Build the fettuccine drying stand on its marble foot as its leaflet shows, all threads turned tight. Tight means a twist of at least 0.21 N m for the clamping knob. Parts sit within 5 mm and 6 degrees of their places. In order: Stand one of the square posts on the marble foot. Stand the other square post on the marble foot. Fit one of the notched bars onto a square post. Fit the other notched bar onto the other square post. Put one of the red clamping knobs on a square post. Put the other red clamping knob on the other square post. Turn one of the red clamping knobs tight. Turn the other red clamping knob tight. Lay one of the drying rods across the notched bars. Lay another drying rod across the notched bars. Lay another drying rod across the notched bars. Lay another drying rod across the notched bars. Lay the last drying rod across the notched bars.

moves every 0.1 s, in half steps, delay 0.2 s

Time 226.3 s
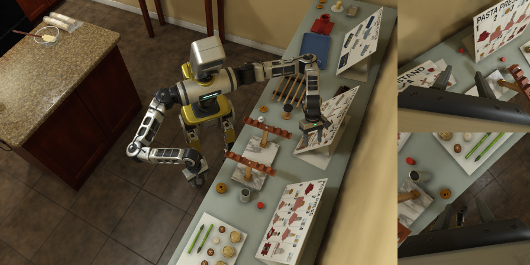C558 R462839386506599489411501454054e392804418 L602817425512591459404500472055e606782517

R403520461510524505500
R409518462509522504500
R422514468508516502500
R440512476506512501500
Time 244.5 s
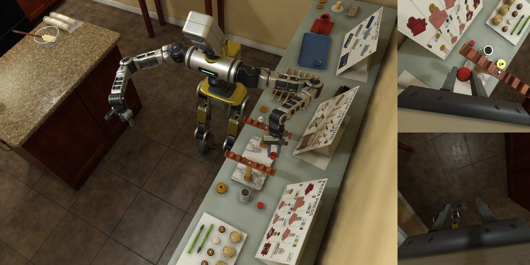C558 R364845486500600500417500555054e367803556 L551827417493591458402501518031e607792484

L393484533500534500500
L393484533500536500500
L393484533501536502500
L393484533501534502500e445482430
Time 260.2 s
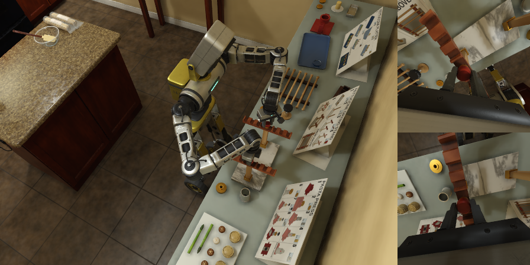C558 R529834413501600500547500588030e464793386 L556834465500600500404500471031e574782534

R502504499500594500500 L502500499500564500500
R502504499501606502500 L500500500500572500500
R500504500502608499500 L500500500500572500500
R500504500502606499500 L500500500500572500500
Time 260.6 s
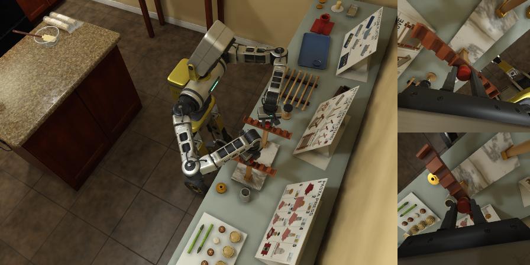C558 R529834413500600500592500539030e464793386 L556834464500600500402500518031e574783534

R500504500502606499500e497496499 L500500500500572500500
R500504500502608499500 L502500499500572500500
R500504500502608499500 L502500499500572500500
R502504499502606499500 L500500500500572500500
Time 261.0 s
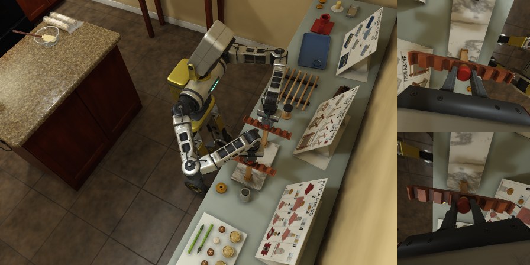C558 R529834413500600500596500473030e464793386 L556834464500600500420500560031e574784534

R502504499502606499500 L500500500500574500500
R502504499500608500500 L500500500500574500500
R502504499500608500500e499494498 L502500499502572499500
R500504500500608500500 L502500499502572499500e499496498
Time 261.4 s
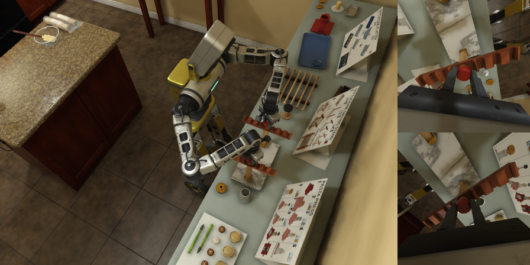C558 R529834413500600500541500409030e464793386 L556834464500600500469500595031e574785534

R500504500500608500500 L500500500500572500500
R502504499500606500500 L501500502500572500500
R502504499500606500500 L500500500502572499500
R502504499500608500500 L502500499502572499500
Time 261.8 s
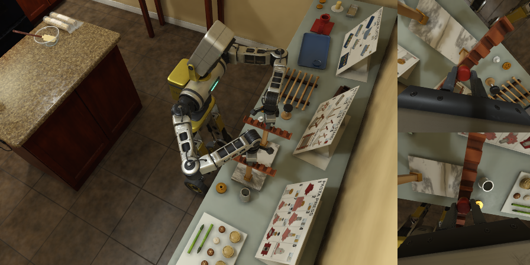C558 R529834413500600500474500403030e464792386 L556834465500600500515501599031e574786534

R500504500502608499500 L502500499502572499500
R500504500499606498500 L503500501500572500500
R502504499499606498500 L500500500500572500500
R502504499502606499500 L500500500501574497500
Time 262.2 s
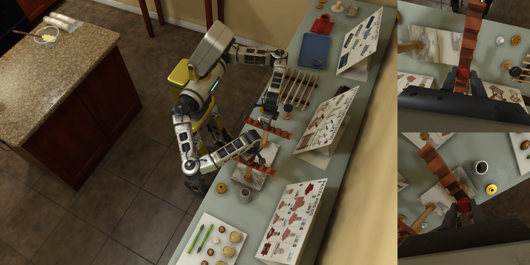C558 R529834413500600500414500450030e463792386 L556834464499600500563501578031e574786534

R502504499502608499500 L500500500501574497500
R502504499502608499500e499494498 L502500499502572499500
R503504501500606500500 L503500501500572500500
R502504499502606499500 L502500499500572500500
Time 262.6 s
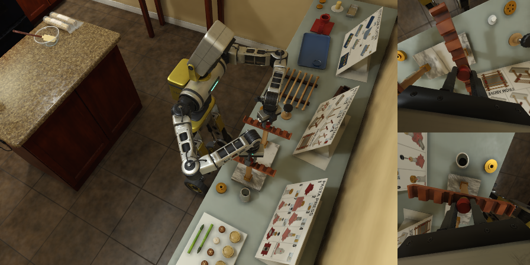C558 R529834413500600500403500525030e464792386 L556834464500600500594500534031e574787534

R502504499501584497500 L500500500501556497500
R502504499499542498500 L500500500501528497500
R502504499500512500500
hold
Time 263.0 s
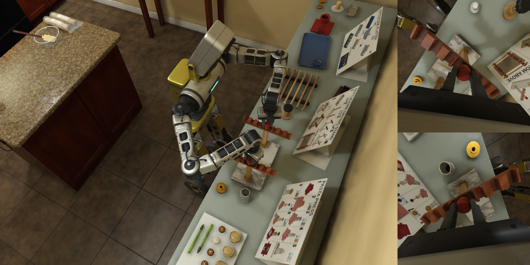C558 R529834413500600500431500573030e463792386 L555834465500600500600500496031e574788534

L502500499
hold
hold
L502500499
hold
hold
R500504500499500498510 L502500499499500498510
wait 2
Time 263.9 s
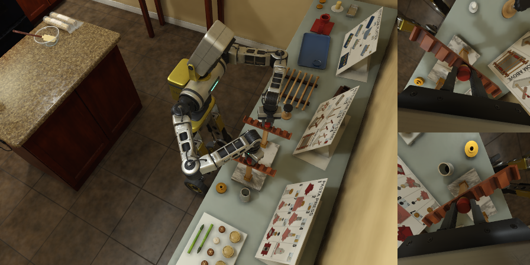C558 R529834413500600500432500573030e463792386 L556834465500600500600500496031e574788534

hold
R500500500500480500500 L500502500500478500500
R500500500500440500500 L500502500500436500500
R500500500500412500500 L500500500500408500500
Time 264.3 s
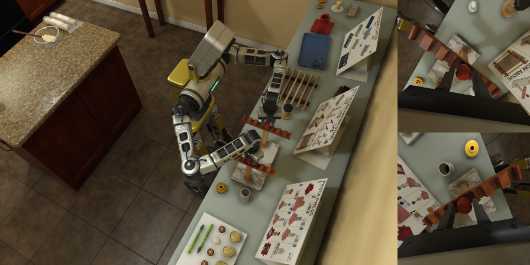C558 R529835413501600500428500570040e463792385 L556834464500600499600500502041e574788534

R500500500500404500500 L499500498500398500500
R500498500500404500500 L500500500500396500500
R502498499500402500500e502494499 L500500500500396500500
R500500500500402500500 L500500500500396500500e500490504
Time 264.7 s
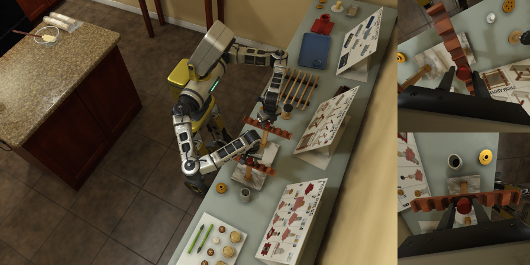C558 R529835413500600500402500518040e463793385 L556834464500600500580500560041e574787533

R500500500499402498500 L500500500498396501500
R500500500499404498500 L500500500498396501500
R500500500500404500500 L500500500500396500500
R500500500500402500500 L500500500500396500500
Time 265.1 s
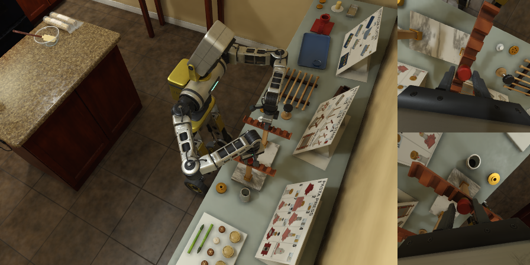C558 R529835413501600500414501448040e463792385 L556834464500600500516500599041e574786534

R500500500500402500500 L500500500500396500500
R500500500499402498500 L500500500500396500500
R500500500499402498500 L500500500500396500500
R500500500500404500500e503494501 L500500500498396501500
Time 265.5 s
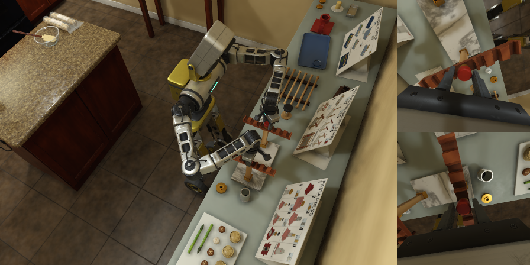C558 R529835413500600500470500405040e463793386 L556834464500600500443500582041e574785534

R500498500500404500500 L500500500497396499500
R500498500500402500500 L501500502500398500500
R500500500500402500500 L500500500500398500500
R500500500500402500500 L500500500500396500500e498486501
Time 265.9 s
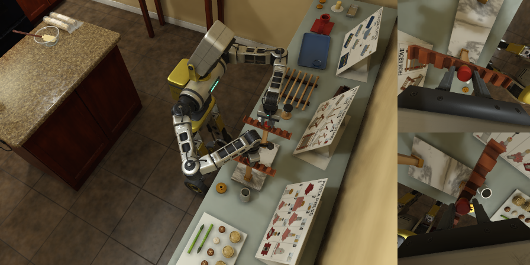C558 R529834413500600500548500412040e463792386 L556834464500600500401500510041e574784534

R500500500499402498500 L500500500500396500500
R500500500499402498500 L500498500500396500500
R500500500500404500500 L500500500500396500500
R500500500498404501500 L500500500500396500500
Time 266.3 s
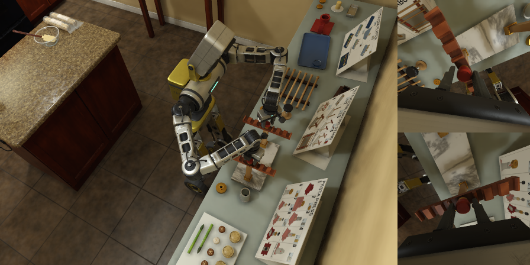C558 R529835413501600500591499458040e463793386 L556834464500600500416500446041e574781534

R500500500500402500500e503494501 L500500500500396500500
R500500500500402500500 L500500500500396500500
R499498498500404500500 L500500500500396500500
R500498500500402500500 L500500500500396500500
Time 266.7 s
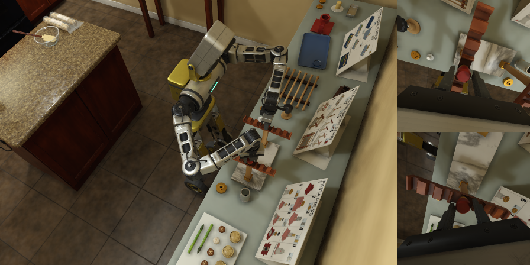C558 R529834413500600500593499537040e464793386 L556834464500600500487500401041e573780534

R500500500500402500500 L500500500500396500500
R500500500499402498500 L500500500499398498500
R500500500499402498500 L500500500499398498500
R500500500500424500500 L500500500500420500500
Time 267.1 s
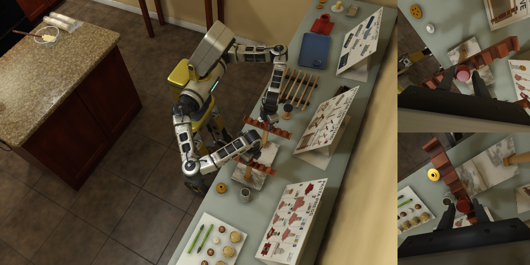C558 R529834413501600500546499589040e464794386 L556834464500600500559500419041e573778534

R500500500498464501500 L500500500500460500500
L500498500500488500500
R500500500500500500500
hold
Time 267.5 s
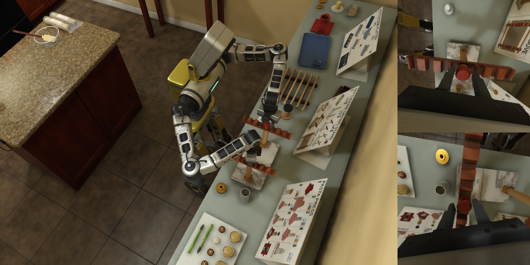C558 R529834413501600500513500599040e464794386 L556834464501600500584499446041e573777534

hold
R500500500500500500478 L500500500500500500479
hold
hold
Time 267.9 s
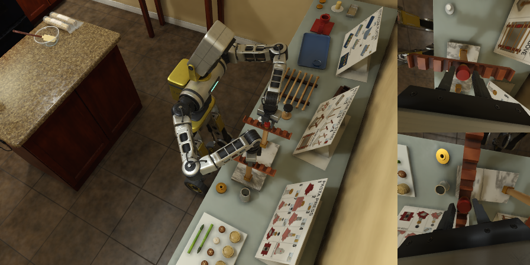C558 R529834413501600500513500599038e464794386 L556834464501600500584500446041e573777534

hold
R500500500500522500500 L500502500500524500500
R500500500500560500500e500494500 L500502500500564500500
R500500500500588500500 L500502500501594502500
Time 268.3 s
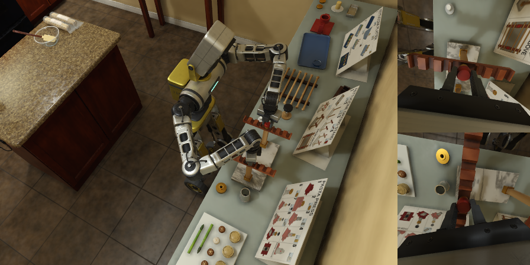C558 R529834413501600500519500598030e464794386 L556834464501600500581499441031e573777534

R500500500500596500500 L500502500501602502500
R500500500500596500500 L500502500500604500500
R500500500502598499500 L500502500500604500500
R500500500502598499500 L500502500502604499500
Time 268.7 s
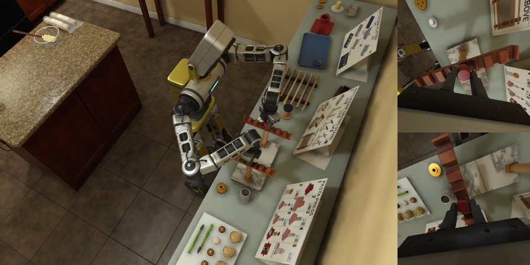C558 R529834413500600500570500572030e464793386 L556834464500600499531499405031e573779534

R500500500502598499500e500494500 L500502500502604499500
R503500501502598499500 L501502502502604499500
R503500501502598499500 L501502502502604499500
R503500501502596499500 L503502501502604499500
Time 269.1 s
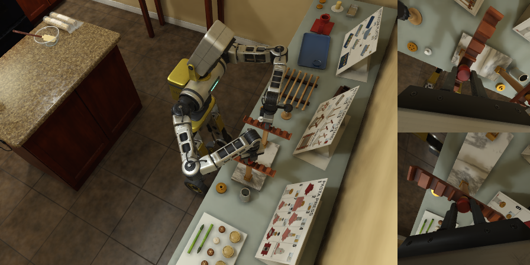C558 R529834413500600500600500507030e464793386 L556834464500600499456499410031e574782534

R501500502501596497500 L502502499502604499500
R500500500499598498500 L500502500502604499500e499498498
R502500499499598498500 L501502502501604497500
R502500499500598500500e499492498 L503500501501604497500
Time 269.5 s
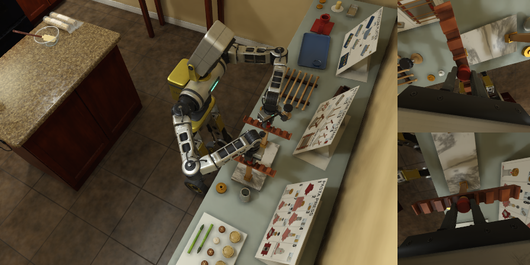C558 R529834413500600500580500440030e464793386 L556834464499600500406499466031e574783534

R502500499500598500500 L503500501501604497500
R502500499499598498500 L502500499501604497500
R502500499499598498500 L502500499501604497500
R502500499499598498500 L502500499499604498500
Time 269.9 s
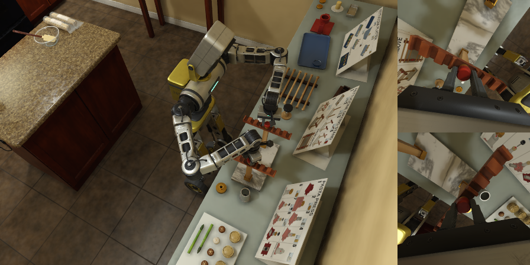C558 R529834413500600500520501402030e464792386 L556834464499600500409500541031e574784534

R500500500500598500500 L502502499500604500500
R500500500500598500500 L502502499499604498500
R500500500500598500500 L500500500499604498500
R500500500500596500500 L500500500499604498500
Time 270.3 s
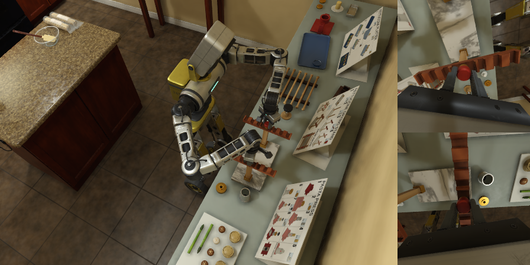C558 R529834413500600500450500413030e464793386 L556834464499600500462500593031e574785534

R500500500500596500500e496494498 L502500499500604500500
R500500500500598500500 L502500499500604500500
R502500499500598500500 L500502500500604500500
R502500499500598500500 L500502500499604498500
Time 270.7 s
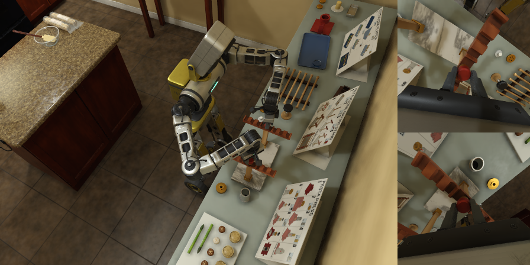C558 R529834413500600500406500467030e463792386 L556834464499600500537500593031e574786534

R500500500500598500500 L500502500499604498500
R500500500499598498500 L502500499502604499500
R500500500499598498500 L502500499502604499500
R502500499502576499500e499496498 L500500500501580497500
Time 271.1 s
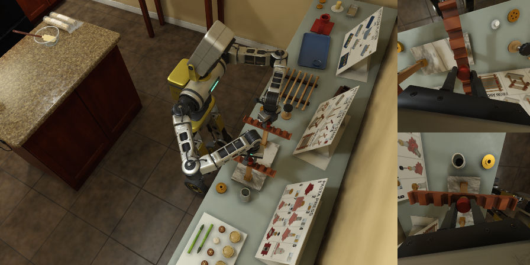C558 R529834413500600500407500538030e464792386 L556834464500600500591501541031e574788534

R502500499501538497500 L500500500499540498500
R502500499499510498500
hold
hold
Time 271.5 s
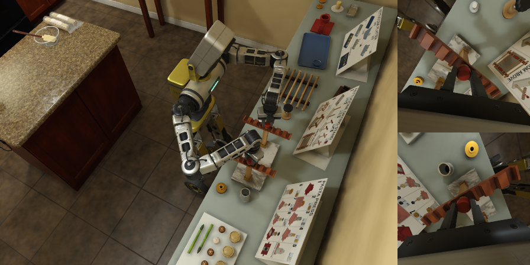C558 R529835413500600500432500574030e463792386 L556834464499600500600500495031e574788534

hold
R500500500499500498510 L502500499501500497510
hold
hold
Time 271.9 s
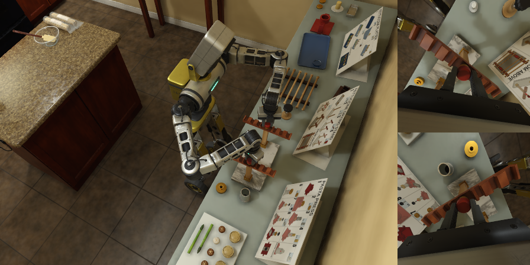C558 R529834413500600500432500574040e463792385 L556834464500600500600500496041e574788533

L500500500500500500500
R500500500500492500500 L498500501500494500500
R500500500500460500500 L500500500500458500500
R500500500500424500500 L500500500500418500500
